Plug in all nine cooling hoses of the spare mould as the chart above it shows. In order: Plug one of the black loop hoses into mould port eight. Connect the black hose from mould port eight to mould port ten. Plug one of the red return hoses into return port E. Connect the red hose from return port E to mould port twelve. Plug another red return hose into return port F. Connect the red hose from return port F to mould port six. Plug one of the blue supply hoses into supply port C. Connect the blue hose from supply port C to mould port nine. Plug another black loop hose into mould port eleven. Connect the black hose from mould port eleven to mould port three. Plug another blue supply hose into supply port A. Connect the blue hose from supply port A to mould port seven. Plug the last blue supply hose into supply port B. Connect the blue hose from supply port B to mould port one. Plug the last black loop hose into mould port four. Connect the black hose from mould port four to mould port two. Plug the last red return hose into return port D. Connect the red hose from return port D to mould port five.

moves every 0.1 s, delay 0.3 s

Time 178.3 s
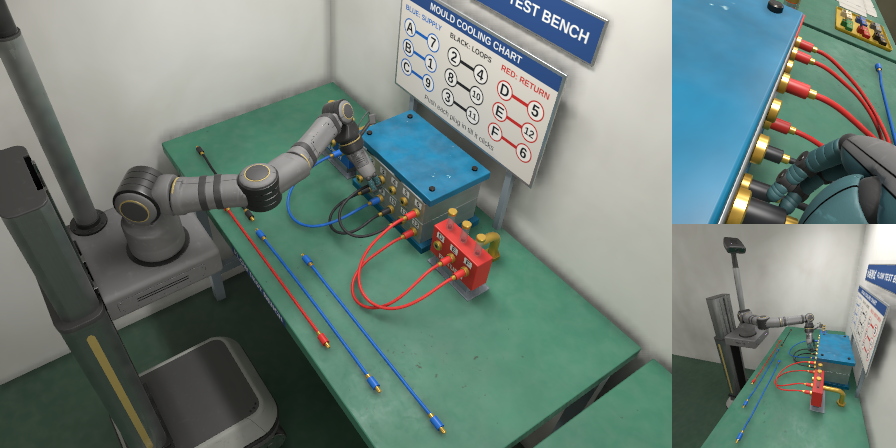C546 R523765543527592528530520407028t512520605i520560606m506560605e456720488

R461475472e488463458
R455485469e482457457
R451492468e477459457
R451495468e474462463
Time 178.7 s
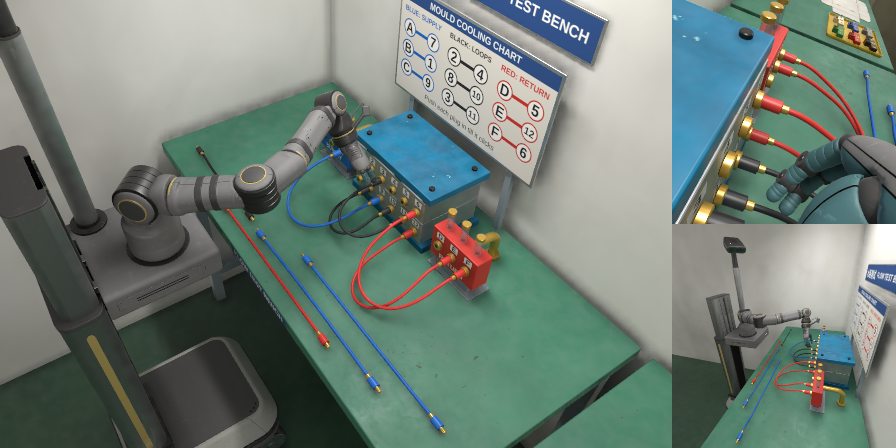C546 R519756539527592529531520407028t512519605i520560606m506560605e455714481

R457496472e475472468
R465497477
R479499486
hold
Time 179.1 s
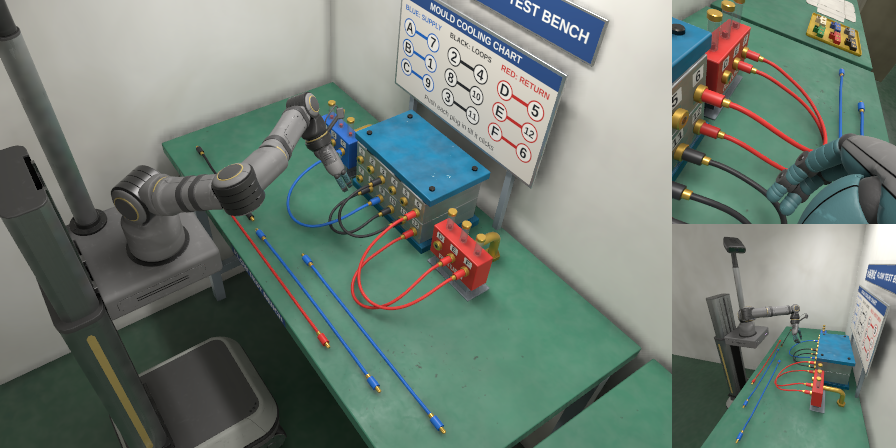C546 R501750527528592529531520407028t513519605i520560606m506560605e448700465

hold
R500500500
hold
hold
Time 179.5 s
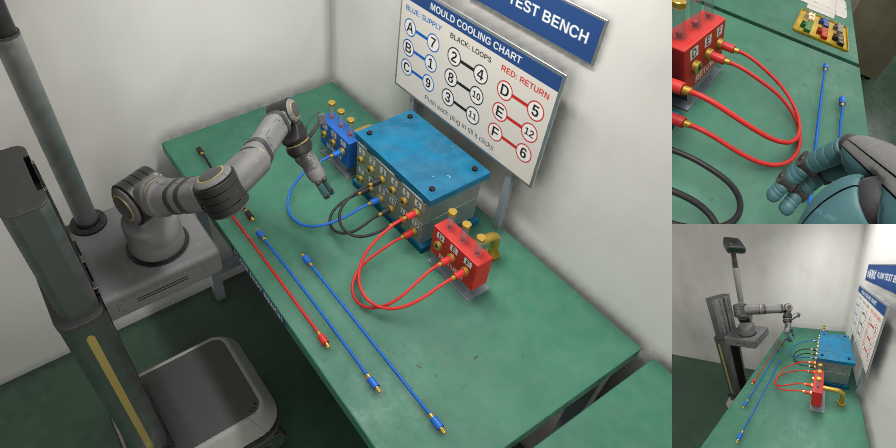C546 R492749521528592529531520407028t513519605i520560606m506560605e442695458

R502500499
R509502496500499498500
R518505490500498496500e496498495
R528508483501497494500e493496492
R538509475500496492500e490494489
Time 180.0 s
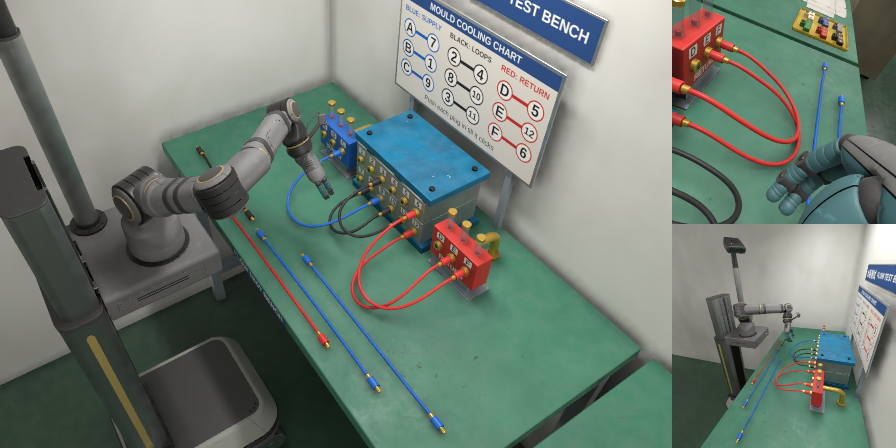C546 R492749521527592528530520407028t513519605i520560606m506560605e442695458

R546511464499494490500e488494486
R552511452497491487500e484492483
R554510439494488486500e480491480
R552509425490485486500e476490479
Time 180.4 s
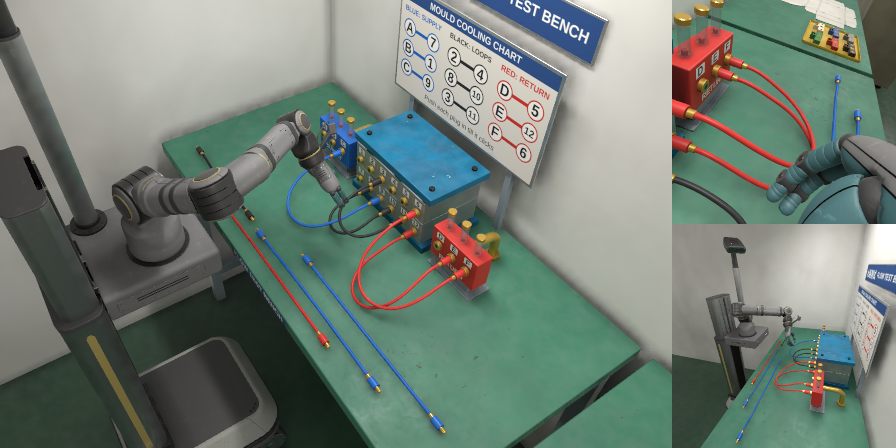C546 R501752516532590530535518408028t513519605i520560606m506560605e440694456

R546509411486482487500e472490479
R534509399482479489500e469488480
R518511388477476493500e466488480
R499513382474473498500e464487482
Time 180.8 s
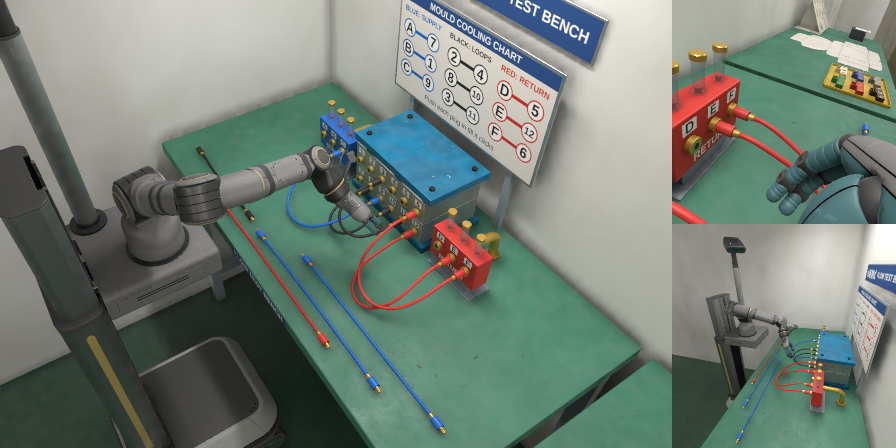C546 R522756492543586528551503414028t513519605i520560606m506560605e434691450

R482514386474471502500e464490484
R475511408478468503500e469495485
R482504446486463502500
R497496490494458500500
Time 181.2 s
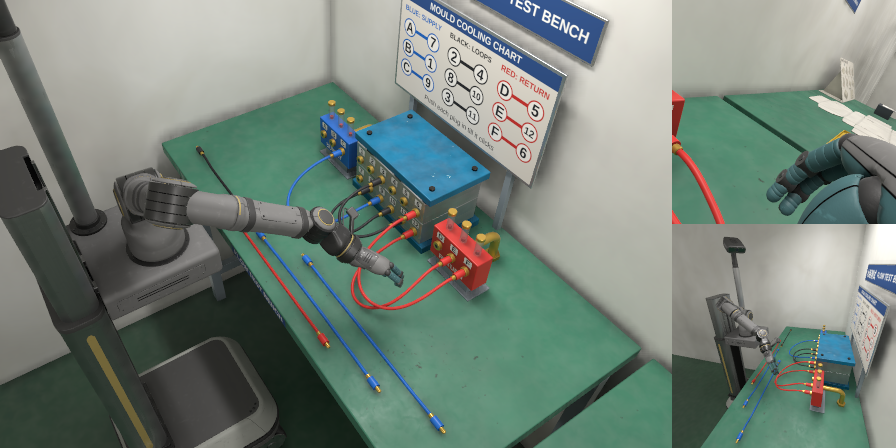C546 R527760451542589516574477437028t513519605i520560606m506560605e422687443

R509490523502456498500e501524484
R510488538506457498500e508532484
R504491536506460501500e510535486
R495496527505465504500e511534489
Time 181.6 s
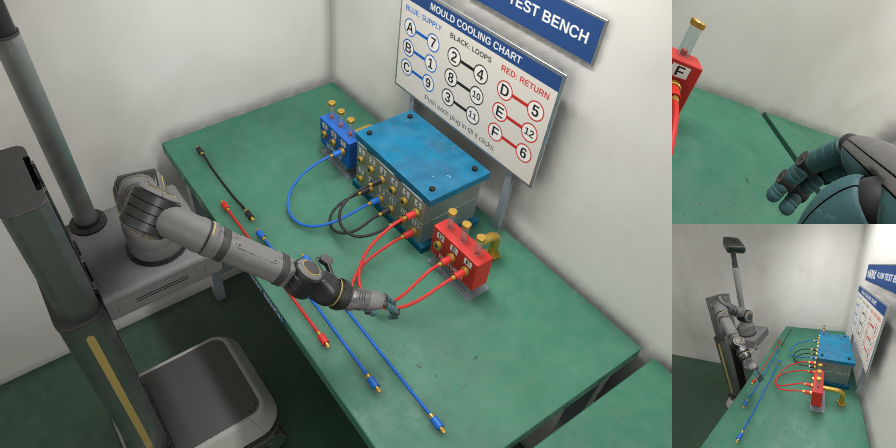C546 R522761435533593519594471482028t513519605i520560606m506560605e414687438

R488501516503470506500e510532491
R483506506502476508500e509529493
R480509499500480509500e508526495
R480511494500485510500e507522497
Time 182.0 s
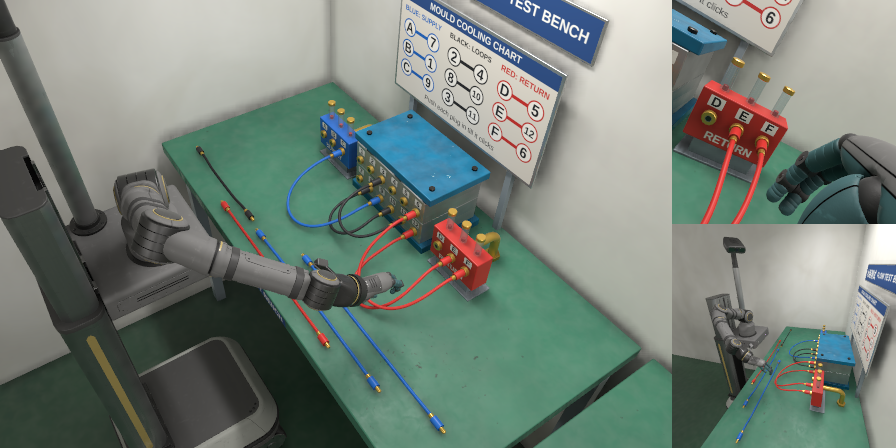C546 R523759446520591536593472522028t513519605i520560606m506560605e417699433

R482510493499488509500e506518498
R486509493500492508500e505515499
R490506495500495506500e503509500
Re502505500
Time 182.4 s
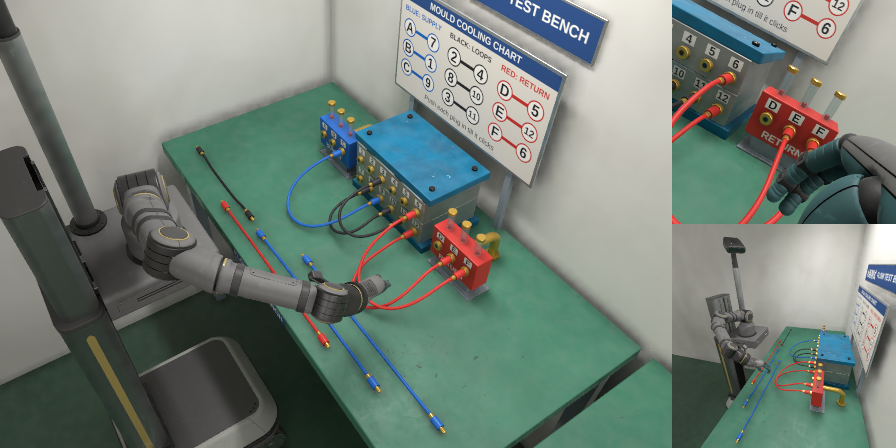C546 R514762446498592539586482547028t513519605i520560606m506560605e420708431

R498501500
hold
hold
B500503500
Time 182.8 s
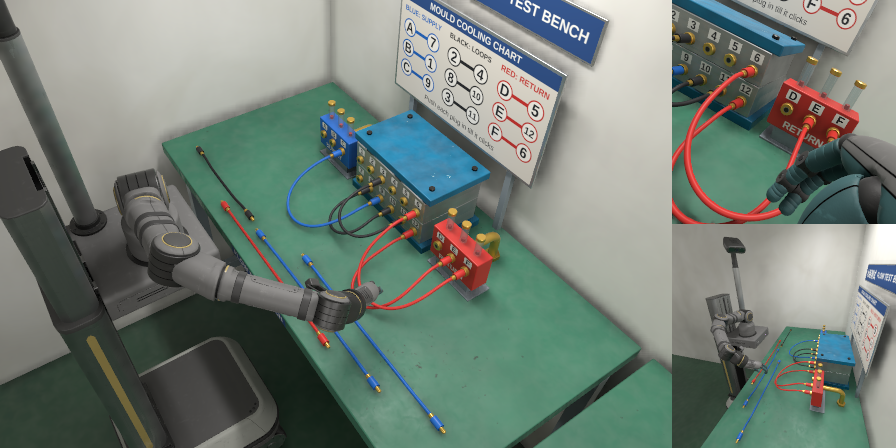C546 R511764444490592539584488552028t513519605i520560606m506560605e421712430

B500513500
B500527500
B500540500
B500550500
B500557500
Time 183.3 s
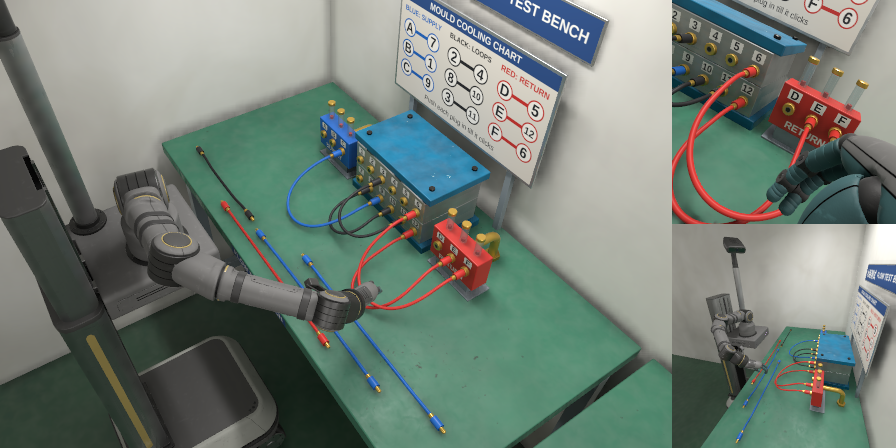C546 R510765445489591539584488552028t513519605i520560606m506560605e420712432

B500561500
B501560500
B501555500
B500547500
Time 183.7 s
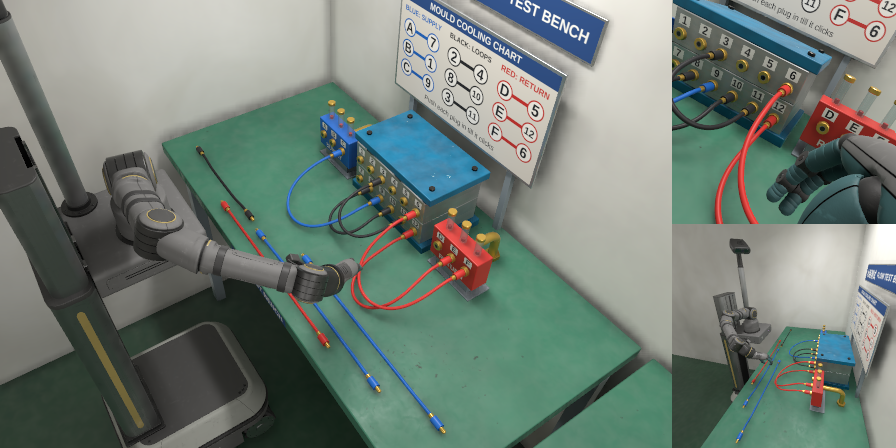C546 R499764463489592539584488552028t513519605i520560606m506560605e409712450

B500536500
B500523500
R502500499500499500500
hold
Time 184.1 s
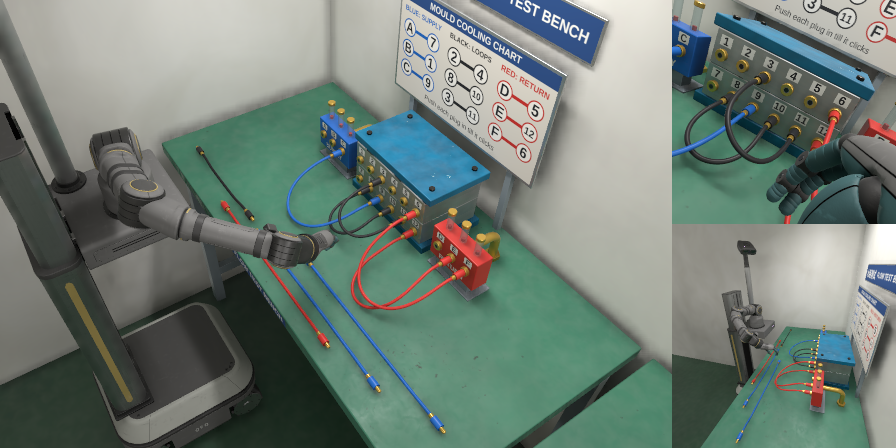C546 R486764484489592538584488552028t513519605i520560606m506560605e396712470

hold
hold
hold
R500500501
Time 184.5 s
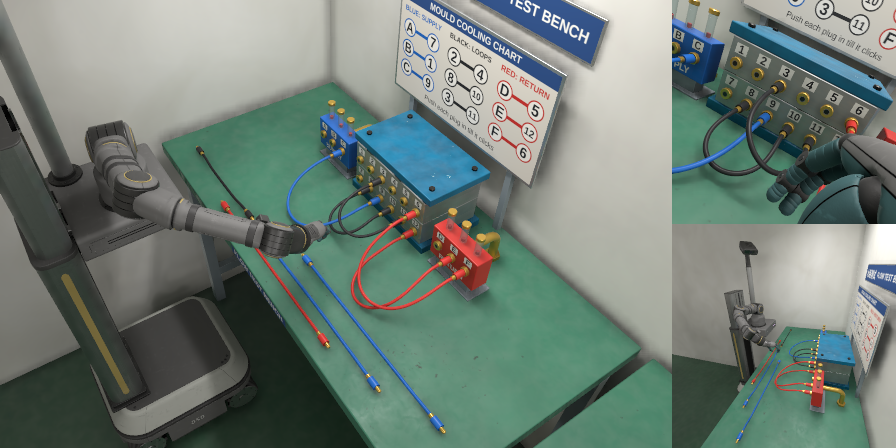C546 R483764488489592538584488553028t513519605i520560606m506560605e393712475

hold
hold
R499513504
R498527508
R498537511
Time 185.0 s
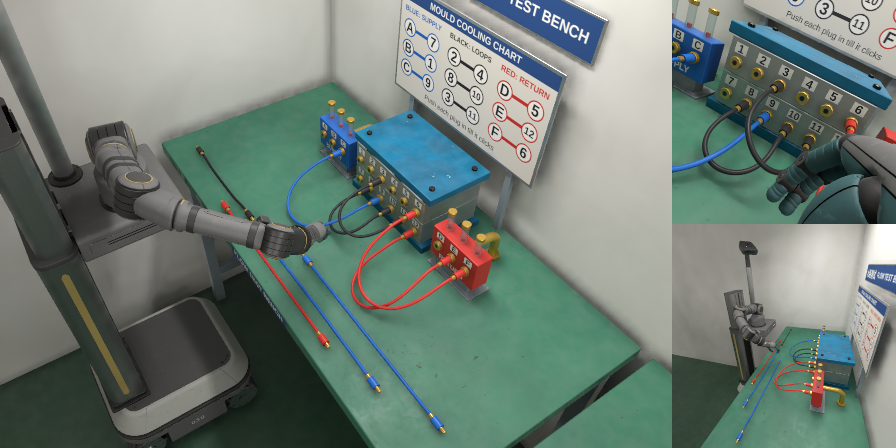C546 R483764488489592538584488553028t513519605i520560606m506560605e393712475

R498539511
R498539511
R498537511
R498526508
